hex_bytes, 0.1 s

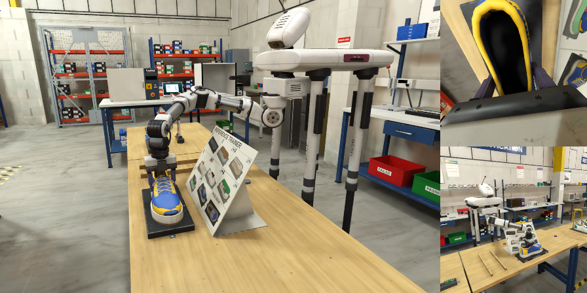R -224 434 959, 1 100 0, 94 0 35, 72. Base. Camera 513, 0 28 96, 100 1 0

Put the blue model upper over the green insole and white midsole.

80180081F800800800752800800800
